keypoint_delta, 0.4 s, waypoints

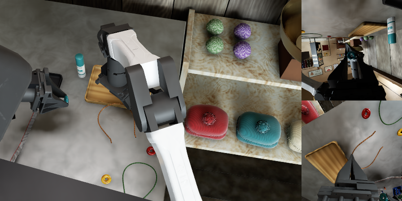R -5 907 552, -3 100 -6, -62 -6 -78, 0. L -184 863 537, 89 37 26, -27 -2 96, 27. Camera 983, 5 84 53, 100 -6 0

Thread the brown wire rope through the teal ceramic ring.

R537494513487499475476496490 L500500500501500496499500504
